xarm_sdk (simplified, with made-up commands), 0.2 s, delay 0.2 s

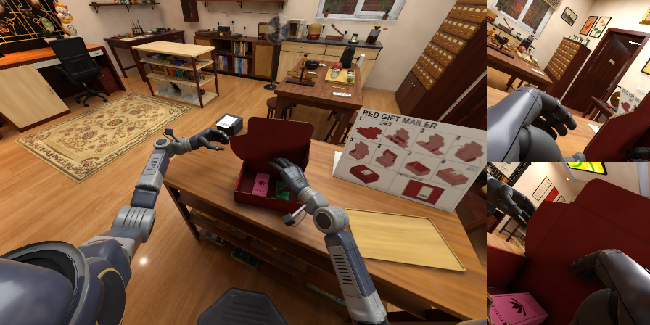R 524 -54 910, 59 38 -71, 60 38 70, 96, tips 15 -11 123, 21 104 125, 4 104 126, -12 105 122, -27 100 105. L 619 168 973, -20 -96 -20, -93 25 -28, 30, tips 15 -25 124, 21 -69 125, 4 -69 125, -12 -70 122, -27 -72 109. Base. Camera 113 14 1393, 70 10 -71, 14 -99 0
right.set_servo_cartesian([523.8, -54.5, 909.7, 135.2, -0.2, 122.7])
right.set_gripper_position(850)
right.move_thumb(15.4, -10.8, 123.5)
right.move_index(21.5, 104.2, 124.6)
right.move_middle(3.7, 104.2, 125.5)
right.move_ring(-12.4, 104.8, 121.7)
right.move_little(-27.4, 100.0, 104.6)
left.set_servo_cartesian([619.2, 168.0, 972.5, -126.5, -69.9, -156.7])
left.set_gripper_position(262)
left.move_thumb(15.2, -24.7, 124.3)
left.move_index(21.0, -69.3, 125.3)
left.move_middle(4.1, -69.3, 125.3)
left.move_ring(-12.3, -69.8, 121.8)
left.move_little(-27.4, -72.3, 109.3)
base.move(0.0, 0.0, 0.0)

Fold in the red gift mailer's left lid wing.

right.set_servo_cartesian([532.3, -56.9, 878.8, 135.5, 0.2, 121.2])
right.move_thumb(15.4, -10.9, 123.8)
right.move_index(21.4, 104.4, 125.3)
right.move_middle(3.8, 105.0, 125.6)
right.move_ring(-12.7, 104.2, 121.6)
right.move_little(-28.1, 103.2, 102.5)
left.set_servo_cartesian([635.4, 115.9, 965.2, -128.3, -70.0, -154.6])
left.set_gripper_position(261)
left.move_thumb(15.4, -24.6, 123.9)
left.move_index(21.0, -68.9, 125.1)
left.move_middle(4.1, -69.8, 125.8)
left.move_ring(-12.3, -70.4, 121.9)
left.move_little(-27.4, -72.1, 109.3)
